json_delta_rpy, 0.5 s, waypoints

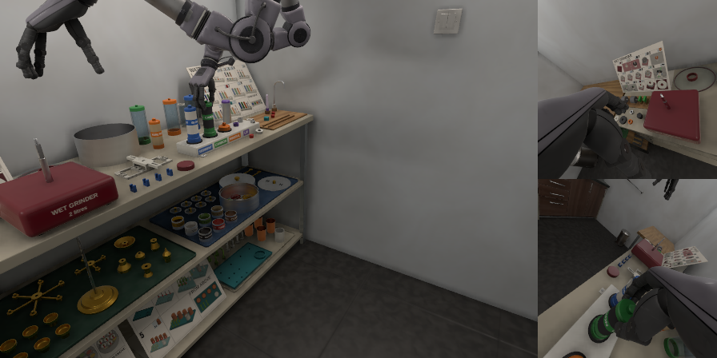R 293 -243 984, 0 0 -100, 60 80 0, 35, tips 15 22 124, 23 72 125, 5 73 125, -12 42 56, -28 39 51. L 553 285 1184, 0 0 -100, -100 0 0, 96, tips 15 12 123, 26 -105 124, 5 -106 125, -16 -106 122, -40 -102 103. Base. Camera 276 1037 1252, -15 -89 -42, -98 18 -3

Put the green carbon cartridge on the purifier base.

{"right": {"position": {"x": -0.1, "y": 0.0, "z": -0.1}, "grip": 0.40, "thumb": {"thumb_x": -0.6, "thumb_y": -2.3, "thumb_z": 0.3}, "index": {"index_x": 0.0, "index_y": 1.1, "index_z": 0.0}, "middle": {"middle_x": 0.0, "middle_y": 1.1, "middle_z": 0.1}, "ring": {"ring_x": 0.1, "ring_y": 0.0, "ring_z": -0.1}, "little": {"little_x": 0.2, "little_y": 0.1, "little_z": -0.1}}, "left": {"position": {"x": 0.2, "y": 0.0, "z": -0.1}}, "base": {"forward": -0.3, "left": 0.0, "turn_left": 0.0}}
